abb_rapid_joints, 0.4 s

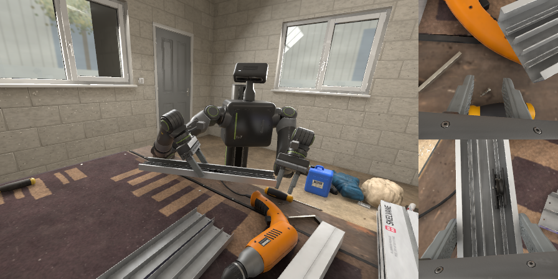R joints 41 51 98 89 -108 -37, 539 -314 921, 17 54 -82, 95 -30 0, 76. L joints 50 -13 95 13 -111 159, 609 -23 872, 37 -43 -82, -75 -66 0, 37. Torso joints 539. Camera 1187 -378 1236, -95 12 -29, 12 99 4
T_ROB_R: MoveAbsJ [41.2,51.0,97.8,89.1,-108.4,-36.6], vmax, fine, tool0;
T_ROB_R: g_MoveTo 75.8;
T_ROB_L: MoveAbsJ [49.9,-13.2,95.2,13.4,-111.4,159.1], vmax, fine, tool0;
T_ROB_L: g_MoveTo 36.9;
Set_torso [538.6];

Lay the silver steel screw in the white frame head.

T_ROB_R: MoveAbsJ [41.2,51.1,97.8,89.3,-108.3,-36.6], vmax, fine, tool0;
T_ROB_R: g_MoveTo 65.7;
T_ROB_L: MoveAbsJ [48.0,-13.6,94.7,13.1,-109.8,156.9], vmax, fine, tool0;
T_ROB_L: g_MoveTo 32.9;
